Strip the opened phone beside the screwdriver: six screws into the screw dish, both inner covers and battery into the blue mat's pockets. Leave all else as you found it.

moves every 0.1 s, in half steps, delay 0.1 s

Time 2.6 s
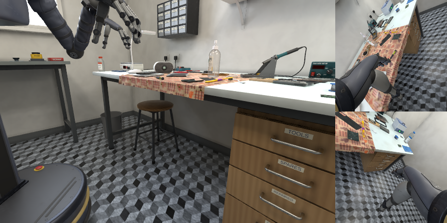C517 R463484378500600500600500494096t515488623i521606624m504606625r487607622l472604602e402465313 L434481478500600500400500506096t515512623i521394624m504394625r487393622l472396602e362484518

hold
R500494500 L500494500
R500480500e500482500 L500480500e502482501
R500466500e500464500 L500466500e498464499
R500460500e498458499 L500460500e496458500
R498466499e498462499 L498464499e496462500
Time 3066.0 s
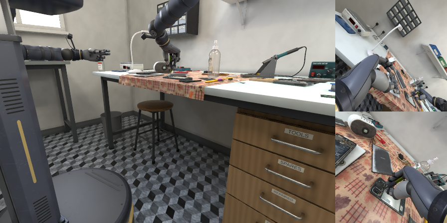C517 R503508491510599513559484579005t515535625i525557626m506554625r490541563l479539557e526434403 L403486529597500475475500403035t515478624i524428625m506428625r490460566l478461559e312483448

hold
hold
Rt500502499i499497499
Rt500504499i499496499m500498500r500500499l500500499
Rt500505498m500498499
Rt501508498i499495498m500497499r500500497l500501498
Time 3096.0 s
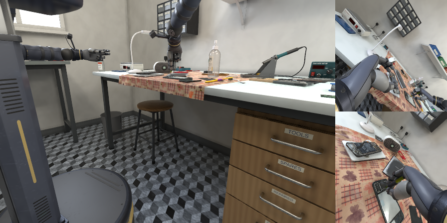C517 R504508491500599516506484599004t515536624i524560625m506552624r490543556l478542551e530423396 L403486529597500475475500403035t515478624i524428625m506428625r490460566l478461559e312483448

R497508498498536499500t500493500i500507500m500512500r500499502l500499501e494528506
R496508500498558499500t500492501i500505500m500513501r500497503l500500503e490538515
R494508501500572500500t500494501i499502500m501511501r500498506l500499503e484548532
R496508500500578500500m501504501r500499504l501498506e479548548
R497508501500580500500m501500500e473542564
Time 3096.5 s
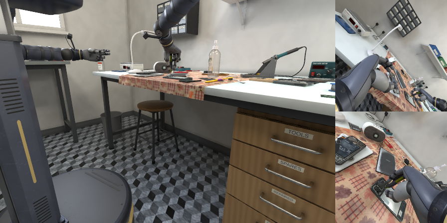C517 R503508491507599514550484585023t515528624i524566625m506567625r490540560l478541554e528431399 L403486529597500476476500403035t515478624i524428625m506428625r490460566l478461559e312483448

R496508502500580500500m500498500r500500502l500500503e465542573
R496508502497580501500r500500502l500500502e460542574
R498508503497580501500r500500502e455540573
R498508503498578499500r500500502e451540568
R498508503498566499500r500500502e455532555
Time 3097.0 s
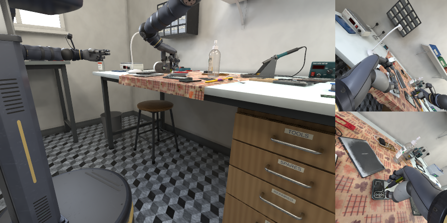C517 R503508492514599506595485528023t515528625i523565625m506565625r490540563l478539559e519441417 L403486529597500475475500403035t515478624i524428625m506428625r490460566l478461559e312483448

R498508503497548501500r500500502l501500501
R500508500497526501500
R499508497500510500500r500500501
R501508498500502500500
hold
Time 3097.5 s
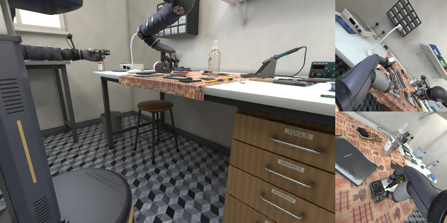C517 R502508492515599501599485498023t515528625i523565625m506565625r490540566l479539560e511446425 L403486529597500475475500403035t515478624i524428625m506428625r490460566l478461559e312483448

R500508500
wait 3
Rt500506500i500495500m500496500
hold
Rt500506500i500495500m500496500
Rt500505500i500495500m500496500
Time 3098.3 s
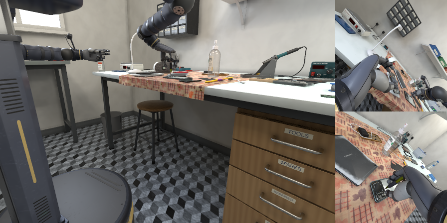C517 R502508492516599501599484498015t515532625i524562625m506563625r490540566l479539560e511446425 L403486529597500475475500403035t515478624i524428625m506428625r490460566l478461559e312483448

Rt500505500i500495500m500496500
Ri500499500m500496501
Rt500503499i499497499m500499500
Rt501510496i499494498m500497498r500500498l500500498
Rt502516493i498490496m500495496r500500497
Rt502516494m500494497l501500497
Rt502516494r500500497
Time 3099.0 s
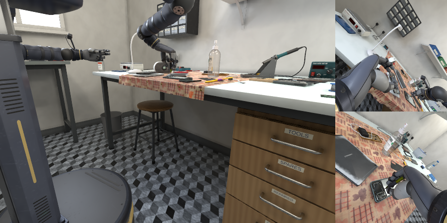C517 R502508492516599501599484498004t515538624i524558625m506557624r490540564l479539558e511446425 L403486529597500475475500403035t515478624i524428625m506428625r490460566l478461559e312483448

Rt502516494i498490497m499494498r500500497l501500497
hold
R501512498i498490496r500500497l500500498
R501514498m500496498l500500498
R501516498t502517494i498489496m500496498r500501497l500500498
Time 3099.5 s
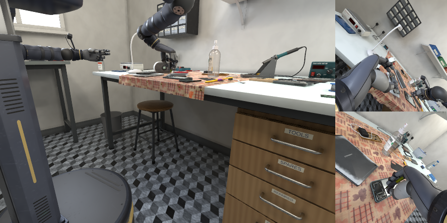C517 R502508492516599501599484498003t515538624i524558625m506555624r490540560l479540555e511446425 L403486529597500475475500403035t515478624i524428625m506428625r490460566l478461559e312483448

R502516497499498502500
R502516497499496502500l500501498
R502518497499492502500
R502518497497486501500r499501499
R502516497497482501500
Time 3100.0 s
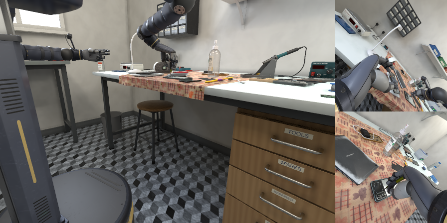C517 R502508492516599502599484503003t514539624i524557626m506555624r490541557l479540552e512446424 L403486529597500475475500403035t515478624i524428625m506428625r490460566l478461559e312483448

R503516495499480502500t503516494r500501499l500501499
R503518495499476502500
R503518495497476501500
R503516495497476501500t502515495m500497499r500501499e515492481
R503518495499476502500e516486482
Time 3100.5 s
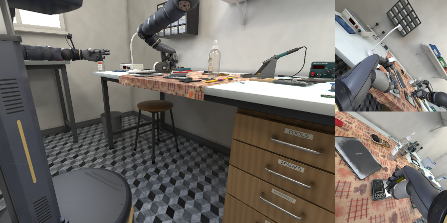C517 R502508491515599505596484523003t515539624i524558626m506555624r490542556l478541551e515444420 L403486529597500475475500403035t515478624i524428625m506428625r490460566l478461559e312483448

R503518495499476502500e515490481
R503516495497476501500i498490496
R503518495497476501500t503513495m500498499
R503518495497476501500
R503516495497476501500t502512496i498491497
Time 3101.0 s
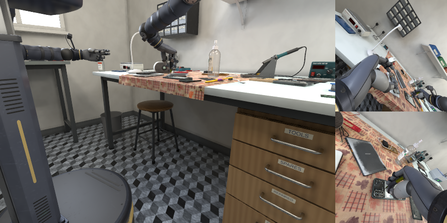C517 R502508491514599509588484544003t515539624i524557625m506555624r490543556l478542551e520441415 L403486529597500475475500403035t515478624i524428625m506428625r490460566l478461559e312483448

R502518497499476502500
R505518496499476502500t502514495i497489496
R503516495496476502500
R502518497497476501500
R502518497497476501500
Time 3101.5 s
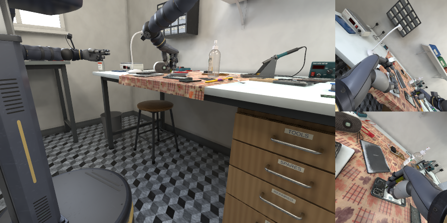C517 R502508491511599511576484563003t514539624i524557626m506555624r490543556l478542551e523438409 L403486529597500475475500403035t515478624i524428625m506428625r490460566l478461559e312483448

R503516495497476501500e510486480
R505518496499476502500
R505518496499476502500
R503516495497476501500
R505518496497478501500
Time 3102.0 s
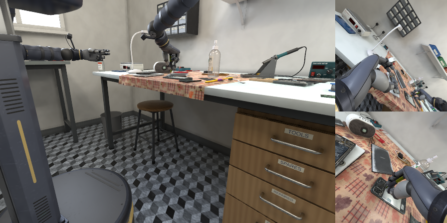C517 R503508491509599514560483578003t514539624i524557626m506555624r490543556l478542551e526434403 L403486529597500475475500403035t515478624i524428625m506428625r490460566l478461559e312483448

R504518498497478501500
R505516496497476501500
R505518496499476502500
R505518496499476502500t504513495m500499499
R504516498497476501500
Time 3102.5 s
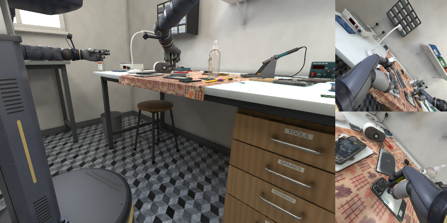C517 R503508491506599516541483590003t514539624i524557626m506555624r490543556l478542551e528431398 L403486529597500475475500403035t515478624i524428625m506428625r490460566l478461559e312483448

R504518498497476501500e503488495
R504518498497476501500t504515494m500497499e504484498
R504516498497478501500t504517494i497488495
R504516498497478501500
R504514498497478501500
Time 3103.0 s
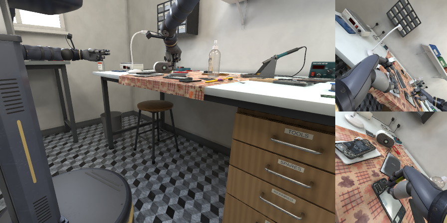C517 R503508491503599516520484597003t514539624i523557626m505555624r490543556l478542551e529427396 L403486529597500475475500403035t515478624i524428625m506428625r490460566l478461559e312483448

R504514498499480502500i498487495
R504512498499484502500
R503512499497490501500
R502512501497494501500
Rt504515494i497488495m501498499
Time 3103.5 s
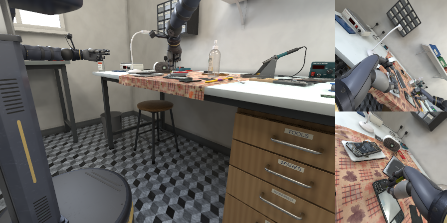C517 R503508491500599516506484599002t514539624i524557625m505555624r490543556l478542551e530423396 L403486529597500475475500403035t515478624i524428625m506428625r490460566l478461559e312483448

R501512498500500500500t504514495i497489496m501499500
hold
hold
Rt503513495i498489496
Rt502510497i498492497m500499500
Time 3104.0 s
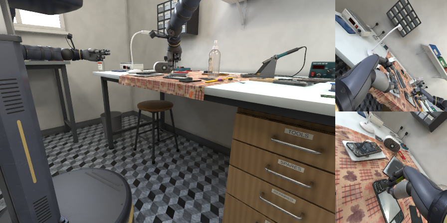C517 R503508491500599516505484599003t515539624i524558626m506556624r490543556l478542551e530423396 L403486529597500475475500403035t515478624i524428625m506428625r490460566l478461559e312483448

R501510498t501503499i499497499
R500508500t500499500i500501500m500501500
Rt500498500i500502500m500503500
R500508500499502502500t500497500i500503500m500504500
R500508500499518502500t500496500i500504500m500505500
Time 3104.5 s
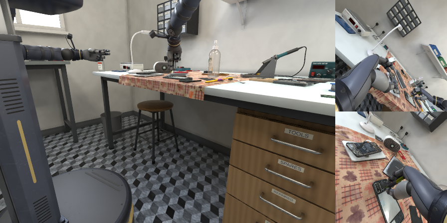C517 R503508491500599516505484599008t514536624i524560626m506558625r490543556l478542551e530423396 L403486529597500475475500403035t515478624i524428625m506428625r490460566l478461559e312483448

R498508499498538499500t501492500i500507500m500508500r500500503l500499504
R497508498498558499500i500505500m500506501r500499503l500499503e491538513
R497508498500572500500r500498507l501498506e486540534
R497508501500578500500r500499504l500500503
R496508502500580500500l500500503
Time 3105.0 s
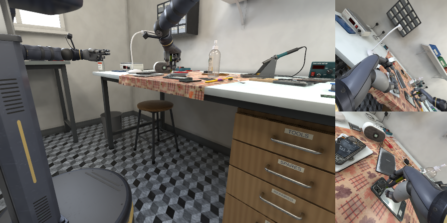C517 R503508491507599514550484585023t515528624i524566626m506566626r490541561l478540556e528430399 L403486529597500475475500403035t515478624i524428625m506428625r490460566l478461559e312483448

R496508502498580499500r500500502l500500502e465544573
R496508502497580501500e460538577
R498508503499580502500r500500502e455540573
R498508503498578499500r500500502l501500501e451540568
R498508503498564499500e454532556
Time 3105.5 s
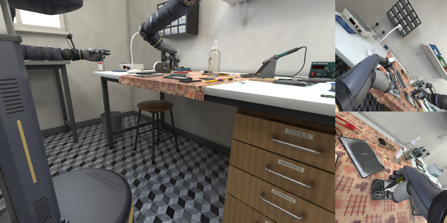C517 R503508492514599506595485527023t515528624i524566626m506566626r490541564l478540558e519441417 L403486529597500475475500403035t515478624i524428625m506428625r490460566l478461559e312483448

R498508503498548499500e465522539
R500508500497528501500r500499501l500499501
hold
R501508498500502500500
hold
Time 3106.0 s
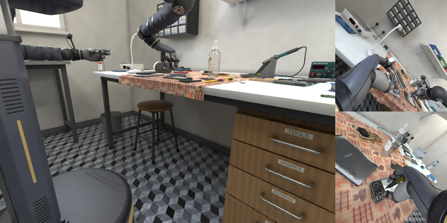C517 R502508492515599501599485498023t515528624i524566626m506566626r490540566l479539560e511446426 L403486529597500475475500403035t515478624i524428625m506428625r490460566l478461559e312483448

hold
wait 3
Rt500505500i500493499m500494499
R498508499
Ri500494500m500495500
Rt500504500i500496500m500496500
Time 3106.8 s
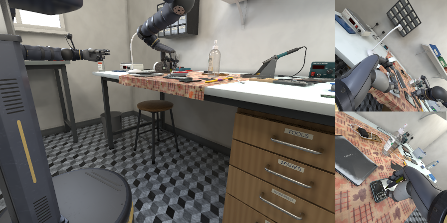C517 R502508492516599501599484498014t515532624i524560625m506561625r490540566l479539560e511446426 L403486529597500475475500403035t515478624i524428625m506428625r490460566l478461559e312483448

Rt500504500i500496500m500496500
Rt500504500i500499500m500496500
Rt500501500i499499500m500499500
Rt500504499i499497499m500498499r500500499l500501499
Rt501510496i498493497m500495497r500500497l501500498
